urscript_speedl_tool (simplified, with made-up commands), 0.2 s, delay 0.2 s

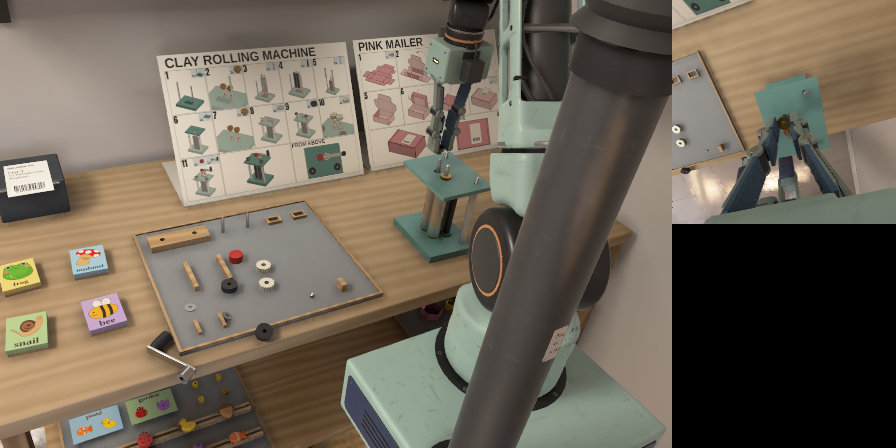R 239 485 992, 0 100 0, 90 0 44, 18. Base. Camera 698, 5 57 82, 100 -9 0

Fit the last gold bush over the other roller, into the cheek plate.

speedl(in_tool([-0.007, 0.002, 0.005, 0.00, 0.00, 0.00]), a=5)
rq_move(255)
set_base([0.000, 0.000, 0.00])
